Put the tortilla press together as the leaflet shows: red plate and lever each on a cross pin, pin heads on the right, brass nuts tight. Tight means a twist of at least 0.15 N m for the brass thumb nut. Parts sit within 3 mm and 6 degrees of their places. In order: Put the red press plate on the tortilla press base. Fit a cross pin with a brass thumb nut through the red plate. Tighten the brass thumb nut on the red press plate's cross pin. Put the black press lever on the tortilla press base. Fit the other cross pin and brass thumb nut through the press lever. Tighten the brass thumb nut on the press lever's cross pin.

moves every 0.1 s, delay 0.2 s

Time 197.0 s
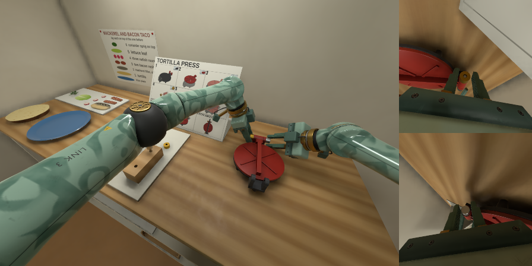C539 R569594348454562563474559423026e626561248 L553594352548588494533488594030e473542307 E511540

hold
hold
R500500499493501503475 L500499500504500499470
R500500499485501506500 L501499500509501497500
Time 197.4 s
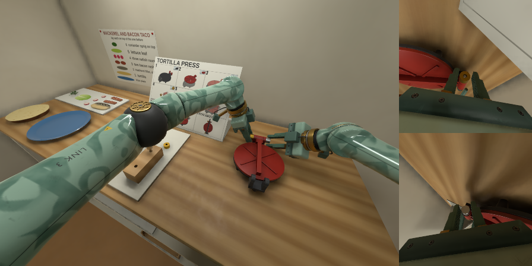C539 R569594348454562563474558423026e626561248 L553594353548588494533488594030e473542307 E511540

R500501498475501508500 L501499501515501495500
R499501497467501511500 L500499501519500493500e465490511
R499501497464500513500 L500499501521500493500
R498500497465500513500 L500499501520500493500
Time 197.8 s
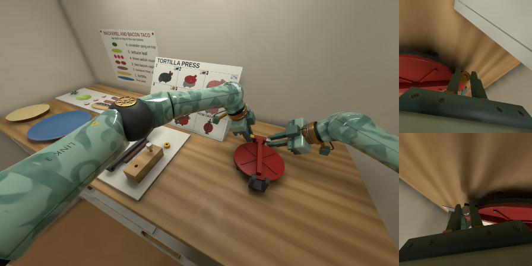C539 R570594348447573544468532411019e624559253 L554594353553585509533470590024e465541310 E511540

R499500498472501509500 L500499500516501494500
R499500499482501505510 L500499500510501496510
R499500499498501500507 L499499499502501500507e500496500
R500500501512501496500 L499499499493501503500
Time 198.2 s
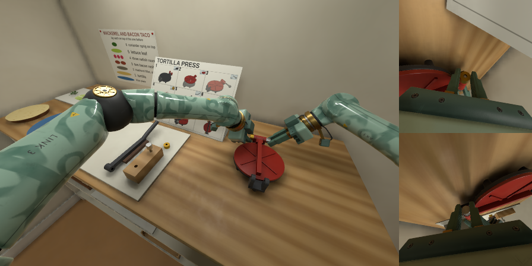C539 R569594347435575509467483407019e613554268 L554594353561573530528444578024e454536312 E511540

R501500501524500491500e526504473 L499499498485500506500
R501500502533500488500 L498499498480500507500
R501499502537500487500 L500499498479500507500
R501497502536500488500 L501499498480500507500
